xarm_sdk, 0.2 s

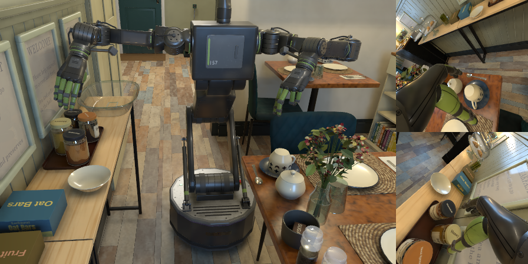R 435 -557 997, -1 -26 -97, 100 0 -1, 94, tips 15 -8 124, 21 101 125, 4 102 125, -13 102 122, -28 101 104. L 455 163 969, 0 0 -100, -65 76 0, 96, tips 15 12 123, 23 -106 124, 6 -106 125, -10 -40 66, -22 -39 60. Camera 1405 -245 1365, -89 9 -45, 9 100 2
right.set_servo_cartesian([435.1, -557.3, 997.2, -179.3, 14.9, 90.2])
right.set_gripper_position(834)
right.move_thumb(14.8, -7.6, 124.4)
right.move_index(21.1, 101.5, 125.4)
right.move_middle(4.0, 101.7, 125.5)
right.move_ring(-12.5, 101.7, 121.7)
right.move_little(-28.2, 101.3, 104.0)
left.set_servo_cartesian([455.1, 162.6, 968.8, 179.9, 0.0, -139.3])
left.set_gripper_position(850)
left.move_thumb(15.1, 12.3, 123.0)
left.move_index(23.2, -105.6, 124.3)
left.move_middle(5.9, -106.2, 125.3)
left.move_ring(-10.1, -39.8, 66.1)
left.move_little(-21.8, -38.5, 60.0)

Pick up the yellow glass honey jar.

right.set_servo_cartesian([435.7, -574.0, 978.7, -179.4, 14.9, 90.2])
right.set_gripper_position(832)
right.move_thumb(15.0, -7.7, 124.5)
right.move_index(21.1, 101.7, 125.2)
right.move_middle(3.9, 101.5, 125.5)
right.move_ring(-12.6, 101.7, 121.6)
right.move_little(-28.2, 101.3, 104.2)
left.set_servo_cartesian([455.1, 162.4, 968.9, 179.9, 0.0, -139.3])
left.move_thumb(15.1, 12.0, 123.1)
left.move_index(23.1, -105.7, 124.2)
left.move_ring(-10.2, -40.1, 65.6)
left.move_little(-21.6, -38.5, 60.0)
